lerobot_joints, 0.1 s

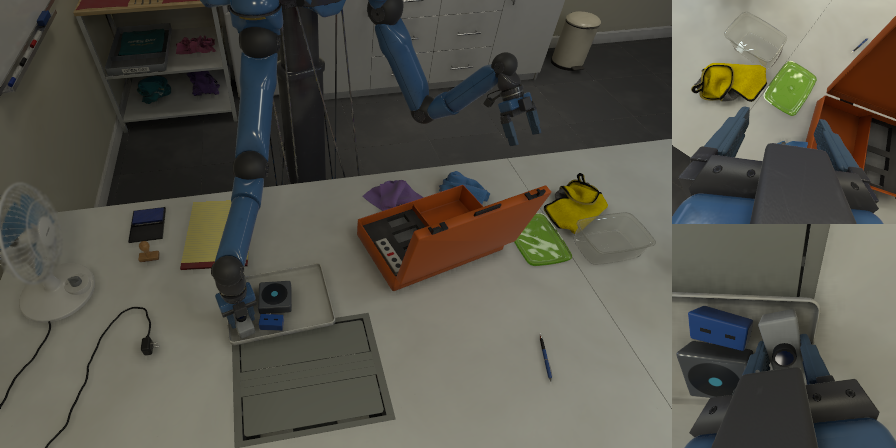R joints 35 44 41 0 -86 -31, 562 -559 36, 0 0 -100, -8 -100 0, 45. L joints 30 24 119 17 -105 -16, 572 425 295, 64 4 -77, 6 -100 0, 94. Torso joints 642. Base. Camera 1293 -676 1182, -58 34 -74, 51 86 0
{"right_j1.pos": 35.4, "right_j2.pos": 44.1, "right_j3.pos": 41.4, "right_j4.pos": 0.0, "right_j5.pos": -85.6, "right_j6.pos": -30.9, "right_grip.pos": 47, "left_j1.pos": 30.0, "left_j2.pos": 23.6, "left_j3.pos": 118.6, "left_j4.pos": 17.4, "left_j5.pos": -104.8, "left_j6.pos": -16.3, "left_grip.pos": 100, "t1.pos": 642.0, "forward.pos": 0.0, "left.pos": 0.0, "turn_left.pos": 0.0}

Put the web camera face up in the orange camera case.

{"right_j1.pos": 35.4, "right_j2.pos": 43.7, "right_j3.pos": 42.7, "right_j4.pos": 0.0, "right_j5.pos": -86.6, "right_j6.pos": -30.9, "right_grip.pos": 41, "left_j1.pos": 30.0, "left_j2.pos": 23.6, "left_j3.pos": 118.5, "left_j4.pos": 17.4, "left_j5.pos": -104.8, "left_j6.pos": -16.3, "left_grip.pos": 100, "t1.pos": 642.0, "forward.pos": 0.0, "left.pos": 0.0, "turn_left.pos": 0.0}
